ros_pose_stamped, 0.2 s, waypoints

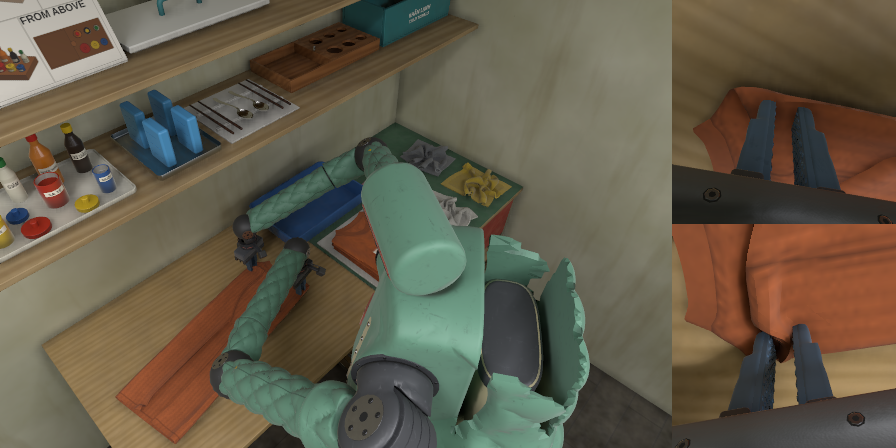R 653 -538 17, 0 0 -100, 35 94 0, 15. L 444 -464 25, -1 -1 -100, 34 94 -1, 15. Base. Camera 94 573 1440, 15 -69 -71, -98 -21 0
right_pose: {position: {x: 0.6531, y: -0.5379, z: 0.0166}, orientation: {x: 0.177, y: 0.984, z: 0.001, w: 0.002}}
right_gripper: {position: 0.0149}
left_pose: {position: {x: 0.4442, y: -0.4644, z: 0.0248}, orientation: {x: -0.174, y: -0.985, z: 0.005, w: 0.006}}
left_gripper: {position: 0.0145}
base: {forward: 0.0000, left: 0.0000, turn_left: 0.000}

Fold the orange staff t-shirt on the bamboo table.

right_pose: {position: {x: 0.6533, y: -0.5344, z: 0.0140}, orientation: {x: 0.181, y: 0.983, z: 0.000, w: 0.002}}
right_gripper: {position: 0.0112}
left_pose: {position: {x: 0.4452, y: -0.4611, z: 0.0221}, orientation: {x: -0.179, y: -0.984, z: 0.006, w: 0.005}}
left_gripper: {position: 0.0115}
base: {forward: -0.0006, left: -0.0005, turn_left: 0.000}
